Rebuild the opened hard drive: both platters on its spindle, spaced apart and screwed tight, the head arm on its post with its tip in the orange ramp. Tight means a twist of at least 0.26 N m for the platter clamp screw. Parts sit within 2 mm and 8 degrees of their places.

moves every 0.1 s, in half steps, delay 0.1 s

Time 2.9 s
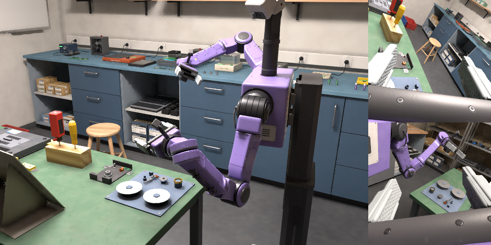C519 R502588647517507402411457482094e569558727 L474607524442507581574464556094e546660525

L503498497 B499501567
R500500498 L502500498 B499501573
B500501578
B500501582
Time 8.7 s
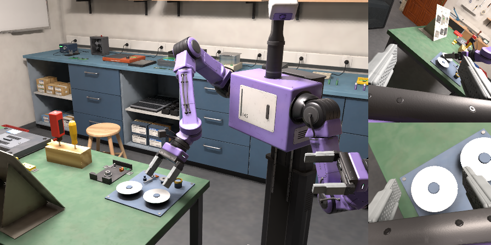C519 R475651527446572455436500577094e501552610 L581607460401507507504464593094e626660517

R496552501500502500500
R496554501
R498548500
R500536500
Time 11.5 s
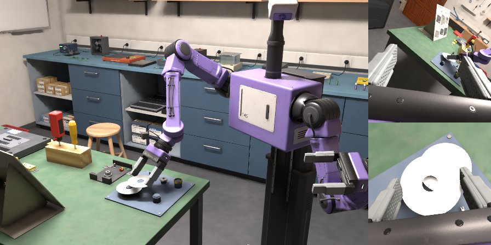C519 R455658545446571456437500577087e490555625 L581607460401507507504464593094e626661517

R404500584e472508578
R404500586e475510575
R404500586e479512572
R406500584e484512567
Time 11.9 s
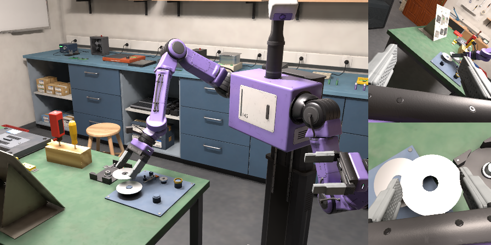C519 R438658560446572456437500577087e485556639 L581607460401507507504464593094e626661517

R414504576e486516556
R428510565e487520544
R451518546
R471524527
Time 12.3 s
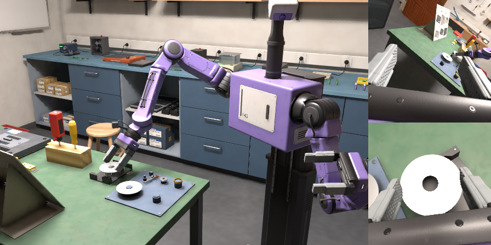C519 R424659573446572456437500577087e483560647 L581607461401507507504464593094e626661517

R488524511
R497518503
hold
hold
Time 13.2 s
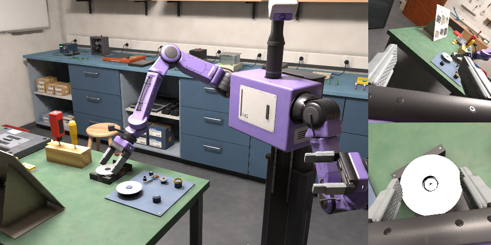C519 R421664575446571456437500578087e481563649 L581607460401507507504464593094e626661517

R500518500
R500520500
R500518500
R500516500
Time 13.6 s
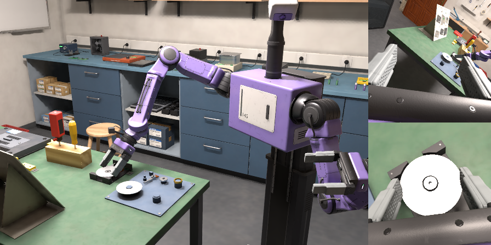C519 R421667575446571456437500578087e480566649 L581607460401507507504464593094e626661517

R500512500
hold
hold
hold
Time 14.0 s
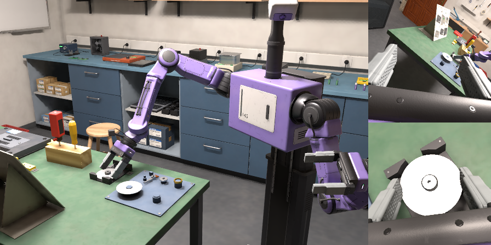C519 R421669575446571456437500578087e479568649 L581607460401507507504464593094e626661517

R500500502500500500510
hold
hold
R500500500
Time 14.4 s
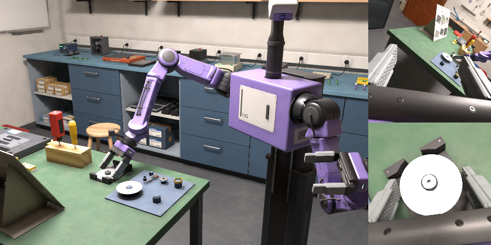C519 R421669575446571456437500578094e479568649 L581607460401507507504464593094e626661517

hold
R500494500
R502484500
R504464499
R509446496
R530442489
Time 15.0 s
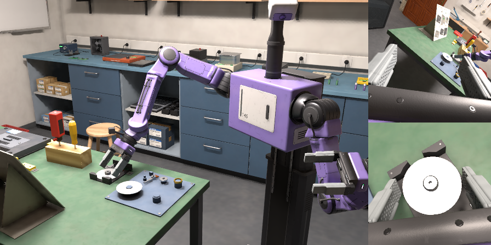C519 R422664575446571456437500578094e481563649 L581607460401507507504464593094e626661517

R557450481502500498500
R588468473503500497500e531446475
R609482464503500495500e529452465
R622492459503500495500e528462459
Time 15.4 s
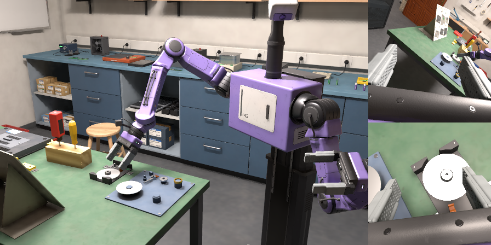C519 R435657571447573457437500578094e486554646 L581607461401507507504464593094e626660517

R626496458503500495500e526468458
R626498458505500495500
R626496458505500497480
R626496458505500495500
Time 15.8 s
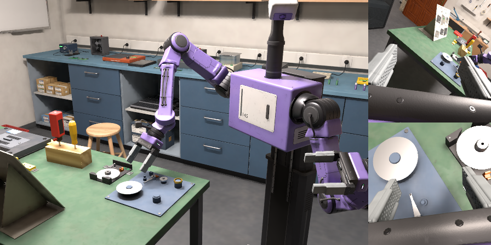C519 R457656563448575458437500578094e491549638 L581607460401507507504464593094e626660517

R626496460503500495460
R626496460503500495476
R624498461503498495500e539484436
R609500464
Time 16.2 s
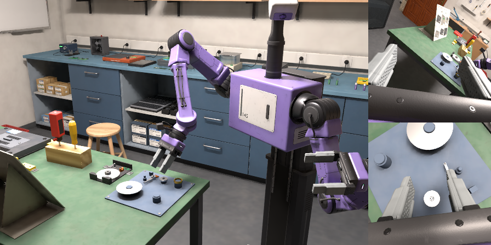C519 R479655556450577460437500578050e497545627 L581607460401507507504464593094e626660517

R590502470502500498500
R559504481502500498500
R530504489
R509504496
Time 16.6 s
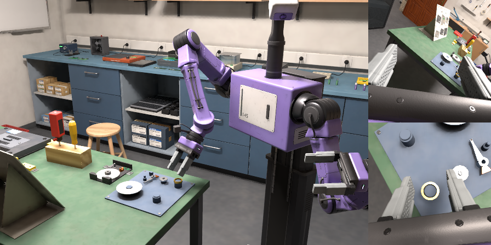C519 R491656552451578461437500578050e501545620 L581607460400507507504464593094e626660517

hold
hold
hold
R500504500
R500512502
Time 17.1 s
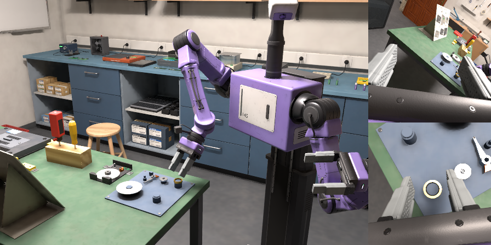C519 R492656551452578461437500577050e501545620 L581607460401507507504464593094e626660517

R500522502
R500530500
R500530500
R500528500
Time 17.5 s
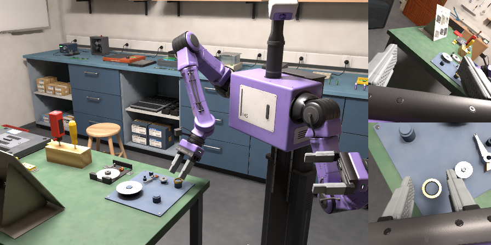C519 R492660551452578461437500578050e499548617 L581607460401507507504464593094e626660517

R500520500
R500512500
hold
hold
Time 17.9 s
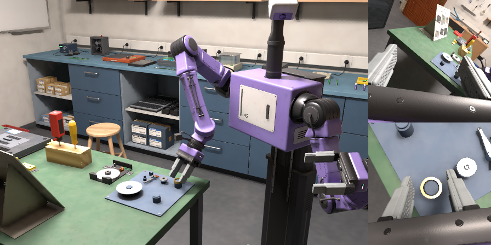C519 R492663551452578461437500577050e498550615 L581607460401507507504464593094e626660517

hold
R500500500500500500476
hold
hold
hold
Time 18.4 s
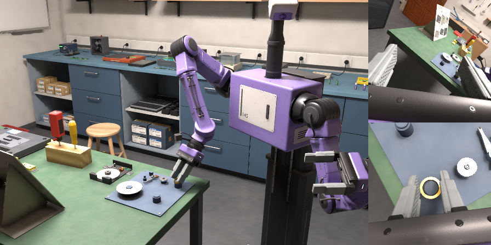C519 R492663551452578461437500577031e498550615 L581607460401507507504464593094e626660517

R500498502
R500494502500500500493
R497488503
R488478503500500500504e508482517
R467474509e503480530
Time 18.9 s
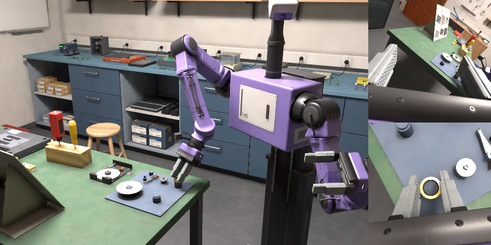C519 R491661552452578461437500578031e499549617 L581607460401507507504464593094e626660517

R439476520e492482547
R408484528
R385492535
R372498540
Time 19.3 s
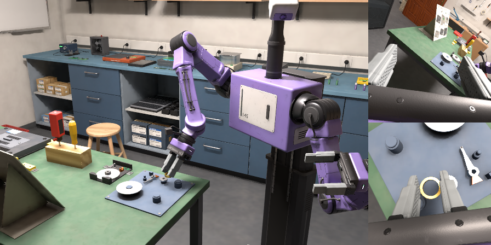C519 R477658556452578461437500577031e496547626 L581607460400507507504464593094e626661517

R370500541
R370500541e476512548
R370500541
R370500541
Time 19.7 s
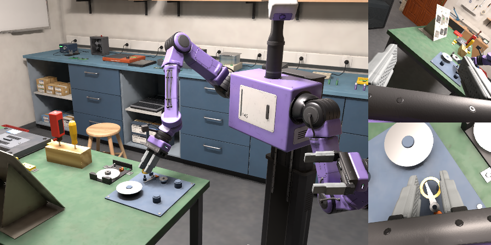C519 R455658563452578460437500577031e491549636 L581607460401507507504464593094e626661517

R370500543
R372500540
R374500540
R391506534
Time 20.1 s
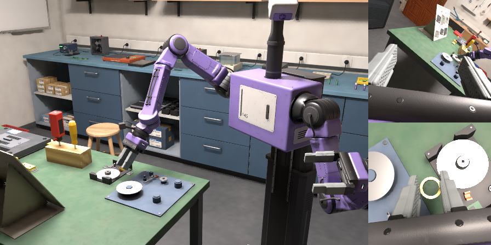C519 R432659570452578460437500577031e488552638 L581607461401507507504464593094e626661517

R414512527
R446516516
R473516508
R492512502
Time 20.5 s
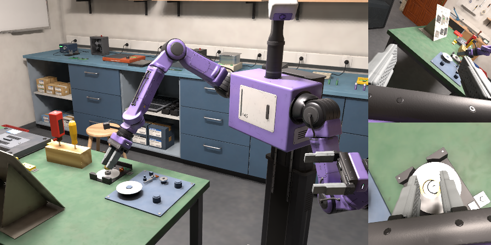C519 R420661574452578461437500577031e486556636 L581607460401507507504464593094e626661517

R498506500
hold
hold
R500502500
R502506500
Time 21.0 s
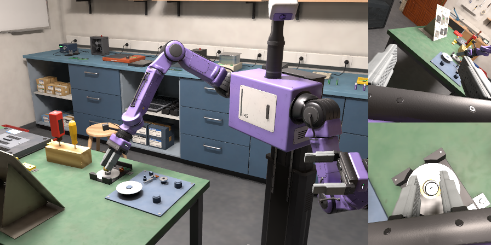C519 R420662574452578461437500577031e485557636 L581607460401507507504464593094e626661517

R502512502
R500518502
R500522502
R500520500
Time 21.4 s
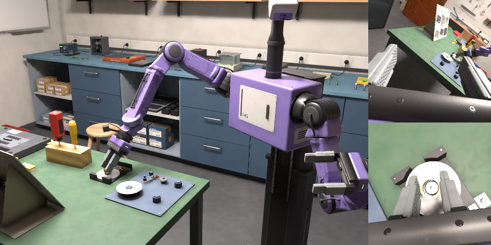C519 R420664574452578461437500578031e484559638 L581607460401507507504464593094e626661517

R500516500
R500510500
hold
hold
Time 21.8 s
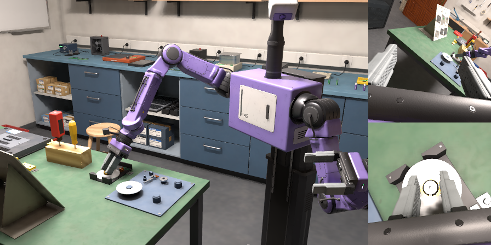C519 R420667574452578461437500577031e482561639 L581607460401507507504464593094e626661517

hold
R500500500500500500512
hold
hold
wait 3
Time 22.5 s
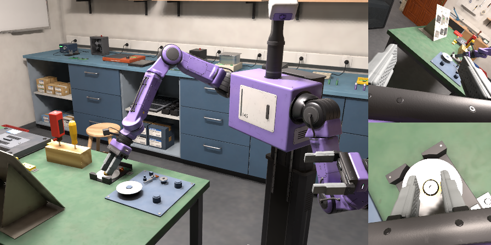C519 R420667574452578461437500577043e482562639 L581607460401507507504464593094e626661517

R500498500
R500492500
R500484500
R505466495
R513452485
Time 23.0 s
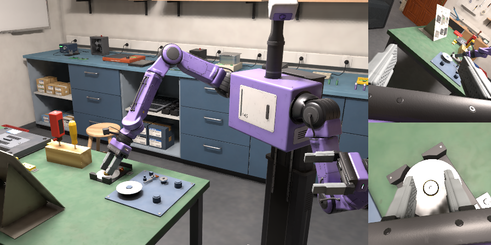C519 R420665574452578460437500577043e484559638 L581607460401507507504464593094e626661517

R533450464498500502500e531458475
R552460439497500505500e522472481
R572476419495500507500e510490481
R582488406493500508519e506502472
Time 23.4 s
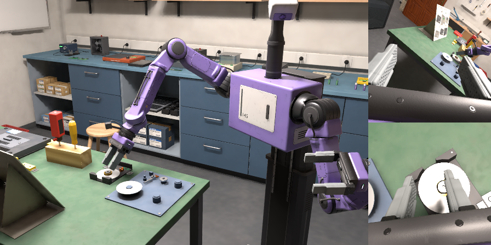C519 R426658567450577460437500577043e488554634 L581607460400507507504464593094e626661517

R586494399493500508500e506508460
R588496399493500508536e509510449
R580496409493500508500e513508446
R568500426
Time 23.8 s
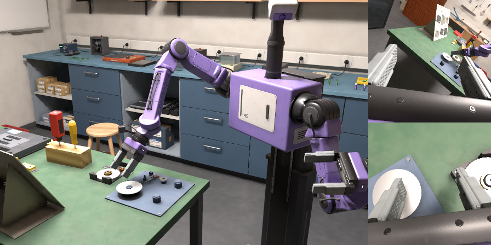C519 R441656549447573457437500578094e490555626 L581607460401507507504464593094e626660517

R543502452497500503500
R523504474
hold
hold
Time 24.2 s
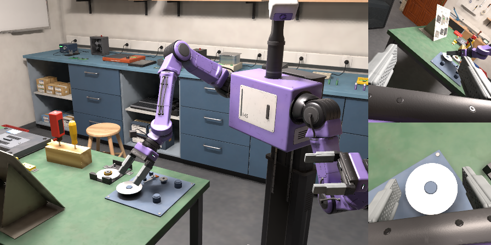C519 R448657541445571456437500578094e491556621 L581607460401507507504464593094e626661517

hold
hold
R500504500
R498512500
R498522500
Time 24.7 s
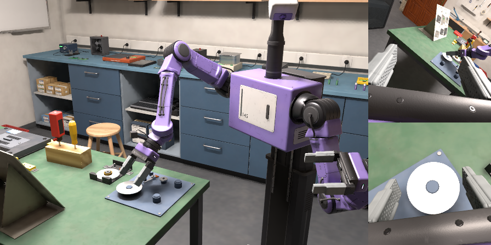C519 R449657541445571456437500578094e491556621 L581607460401507507504464593094e626660517

R498528500
R500530500
R500528500
R500520500
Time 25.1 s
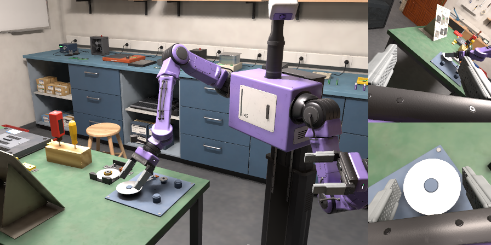C519 R448662541445571456437500578094e489560620 L581607460401507507504464593094e626660517

R500512500
hold
hold
hold
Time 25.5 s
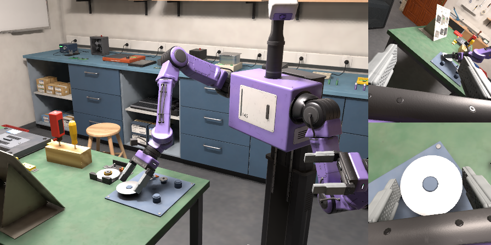C519 R448664541445571456437500578094e488562619 L581607460401507507504464593094e626660517

R500500500500500500488
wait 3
R500500500500500500494
hold
hold
R500496502
R500492502
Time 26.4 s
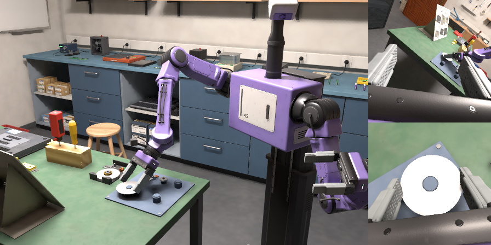C519 R448664541445571456437500578087e488562619 L581607460401507507504464593094e626661517

R499480504
R494472510
R477468527
R458472550e494478548
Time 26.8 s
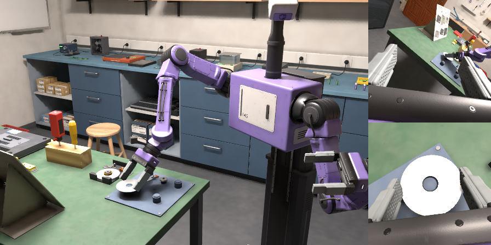C519 R448661542445571456437500578087e489558622 L581607460401507507504464593094e626660517

R437482575e484486567
R424492592e479496580
R416498602e476504587
R416504604e478510587
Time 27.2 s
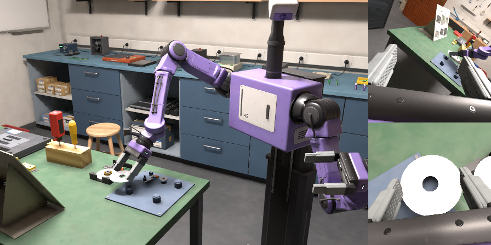C519 R437658555445571456437500578087e485557635 L581607460401507507504464593094e626661517

R421506597e482512578
R431510587e486516567
R450516562e486522548
R470522539e486526532
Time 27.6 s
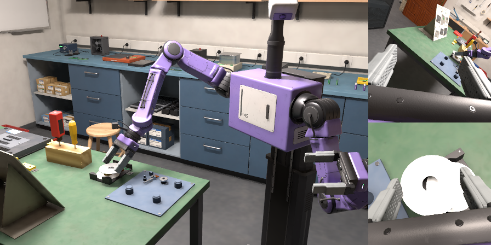C519 R424659571445571456437500578087e483560647 L581607461401507507504464593094e626661517

R485524518e489522515
R493518506e491518506
R498510500e496508501
Re498504500
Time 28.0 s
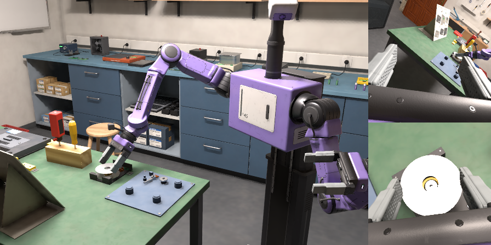C519 R421663575445571456437500578087e481563649 L581607460401507507504464593094e626660517

R502500500
hold
hold
R500502500
R500504500
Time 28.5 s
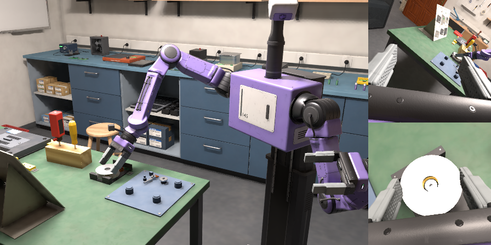C519 R421663575445571456437500578087e481563649 L581607460401507507504464593094e626661517

R500508500
R502512500
R502514500
R500514502
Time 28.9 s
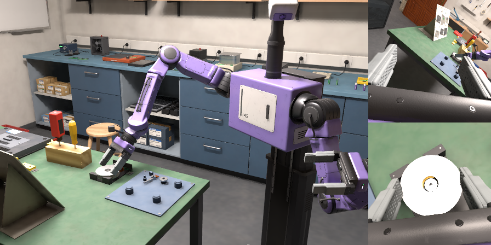C519 R421665575445571456437500578087e480565649 L581607460401507507504464593094e626661517

R500510502
hold
R500502500
hold
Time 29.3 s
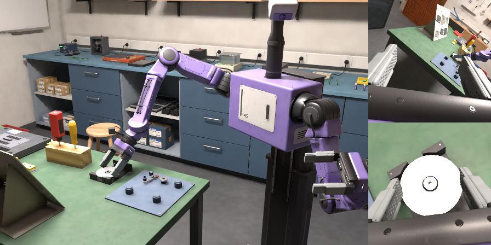C519 R421666575445571456437500578087e480566650 L581607460401507507504464593094e626661517

hold
R500502500500500500510
hold
R500500500
hold
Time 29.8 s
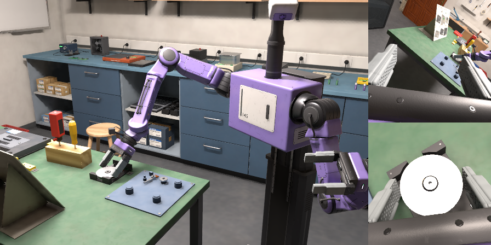C519 R421667575445571456437500578094e480566650 L581607460401507507504464593094e626661517

R500496500
R500490500
R502478500500498500500
R506462499502494500500
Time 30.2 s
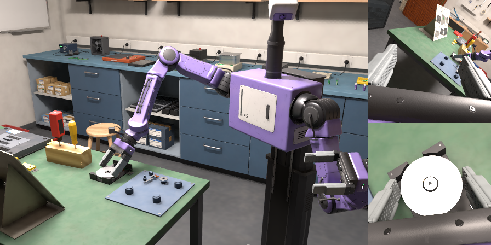C519 R421665575445571456437500578094e480565650 L581607460401507507504464593094e626661517

R519456494505486497500
R536460488510472492500
R555472482515458486500
R569486479521446483500
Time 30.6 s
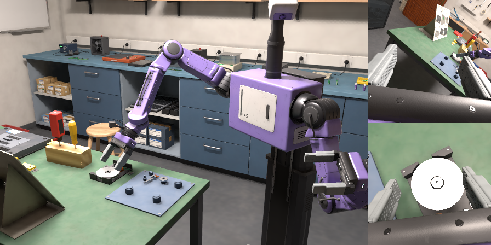C519 R426658573455575452426499568094e485556646 L581607461400507507504464593094e626661517

R579498479525438484500
R583504478528434486500e540464428
R584504480528434488500e536476433
R584504482530434489500e535482435
